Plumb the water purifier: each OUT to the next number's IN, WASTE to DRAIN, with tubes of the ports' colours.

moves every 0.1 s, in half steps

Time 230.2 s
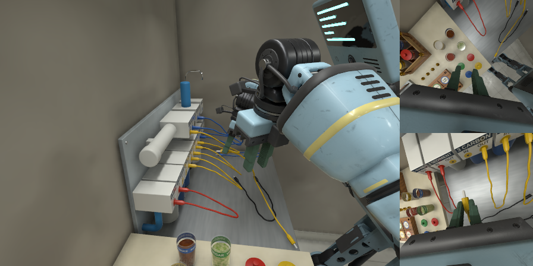C521 R519599446460590484516524596014e583549519 L526558351489597524590499543026e565548283

R447578517e485538492
R447578519e485538490
R445578518500500500500e484542486
R443572516e483540481
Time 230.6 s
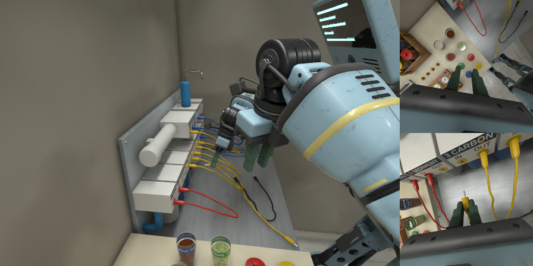C521 R505618450460590484516524596014e579560516 L526558351489597523590500543026e565548283

R435560515e479534475
R438546511e478528471
R449526507e483518475
R467510503
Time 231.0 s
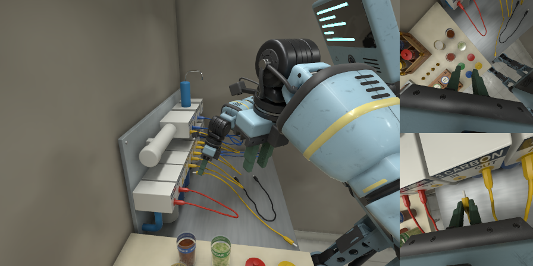C521 R495625452460590484516524596014e575564511 L526558351489597523590500543026e565548283

R488504502
hold
hold
hold
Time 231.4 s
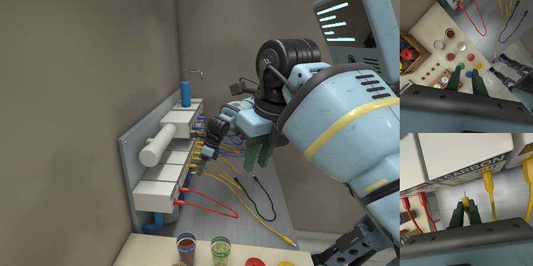C521 R494625452460590484516524596014e574565510 L526558351489597523590500543026e565548283

hold
hold
hold
hold
